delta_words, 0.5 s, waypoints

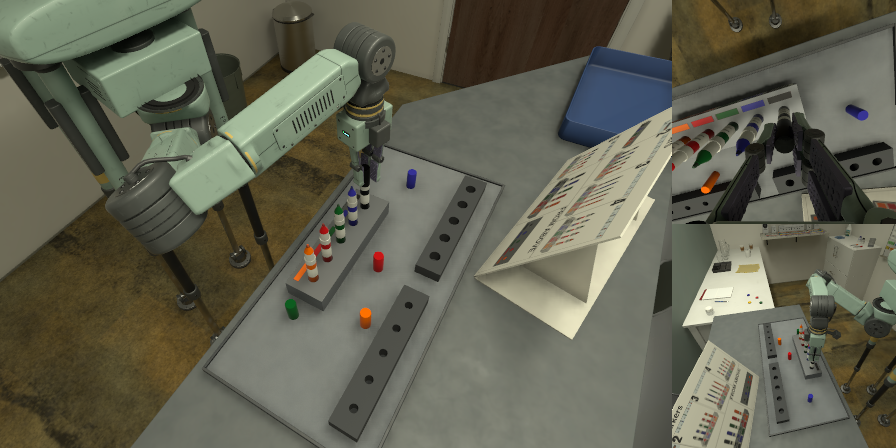R 25 565 572, 0 100 0, 75 0 66, 18. Base. Camera 707, -4 78 62, 100 5 0

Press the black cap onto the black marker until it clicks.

R up 1 open 16 B500500500
